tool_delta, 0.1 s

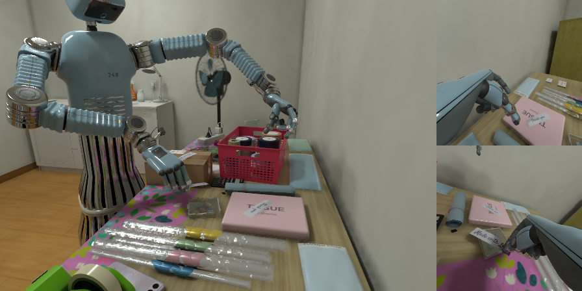R -123 374 777, 14 97 20, 74 3 -68, 0, tips 19 81 126, 18 95 127, 6 67 79, -10 65 58, -22 62 51. L 192 213 854, -45 82 -36, -62 1 79, 37, tips 16 -46 128, 16 -132 127, 6 -68 82, -9 -63 71, -21 -61 63. Camera 454, 0 29 96, 100 1 0

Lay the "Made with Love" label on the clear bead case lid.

R498544506503500487500t498507497i501493498m501500496r500500500l501499500 L500500500500500500501t500500500i500500500m500500500r500500500l501500500
